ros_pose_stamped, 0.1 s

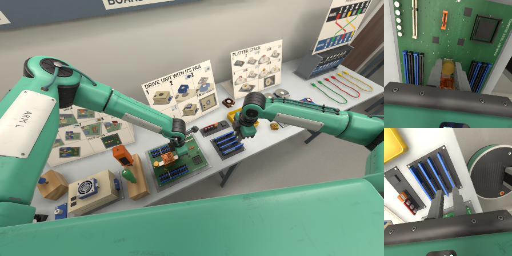R 467 -270 1001, 1 0 -100, -100 -5 -1, 18. L 466 7 900, 0 0 -100, -96 -29 0, 22. Base. Camera 128 -11 1581, 58 -7 -81, -13 -99 0
right_pose: {position: {x: 0.4670, y: -0.2703, z: 1.0009}, orientation: {x: -0.725, y: 0.689, z: -0.003, w: 0.004}}
right_gripper: {position: 0.0175}
left_pose: {position: {x: 0.4661, y: 0.0065, z: 0.9001}, orientation: {x: -0.803, y: 0.597, z: -0.001, w: 0.001}}
left_gripper: {position: 0.0225}
base: {forward: 0.0000, left: 0.0000, turn_left: 0.000}

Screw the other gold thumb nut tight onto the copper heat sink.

right_pose: {position: {x: 0.4669, y: -0.2700, z: 1.0008}, orientation: {x: -0.725, y: 0.689, z: -0.003, w: 0.004}}
left_pose: {position: {x: 0.4662, y: 0.0058, z: 0.8998}, orientation: {x: -0.835, y: 0.550, z: -0.001, w: -0.001}}
left_gripper: {position: 0.0335}
base: {forward: -0.0001, left: 0.0000, turn_left: 0.000}
